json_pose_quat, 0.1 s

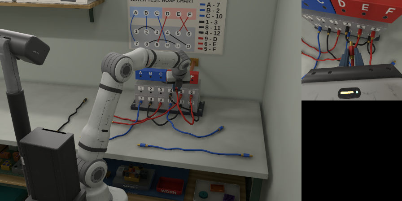R 654 -181 1054, 48 21 -85, 39 -92 -1, 14. Base. Camera -847 -580 1739, 85 30 -44, 33 -94 -1
{"arm": {"position": [0.654, -0.181, 1.054], "rotation": [0.057, -0.943, -0.189, -0.267], "gripper": 0.014}, "base": [0.000, 0.000, 0.000]}

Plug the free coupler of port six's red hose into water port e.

{"arm": {"position": [0.689, -0.184, 1.067], "rotation": [0.029, -0.957, -0.090, -0.273], "gripper": 0.000}}
